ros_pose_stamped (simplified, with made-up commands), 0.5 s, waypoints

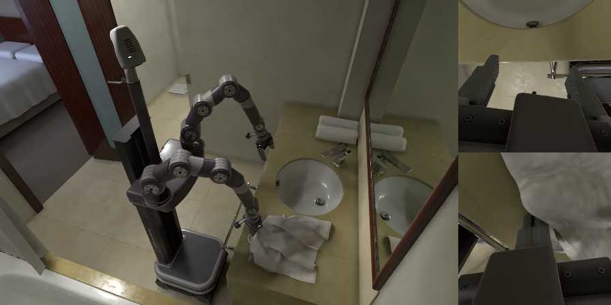R 468 -46 816, 3 1 -100, 85 -53 2, 3. L 446 360 1023, 26 11 -96, -24 -95 -18, 91. Camera 667 -857 2094, -27 71 -65, 95 32 -4
right_pose: {position: {x: 0.4683, y: -0.0463, z: 0.8158}, orientation: {x: 0.874, y: 0.486, z: 0.018, w: 0.004}}
right_gripper: {position: 0.0034}
left_pose: {position: {x: 0.4461, y: 0.3602, z: 1.0232}, orientation: {x: -0.981, y: 0.133, z: -0.121, w: 0.074}}
left_gripper: {position: 0.0910}

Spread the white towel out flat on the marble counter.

right_pose: {position: {x: 0.4690, y: -0.0293, z: 0.8888}, orientation: {x: 0.863, y: 0.503, z: 0.042, w: 0.007}}
right_gripper: {position: 0.0029}
left_pose: {position: {x: 0.4377, y: 0.3644, z: 1.0195}, orientation: {x: -0.977, y: 0.145, z: -0.129, w: 0.086}}
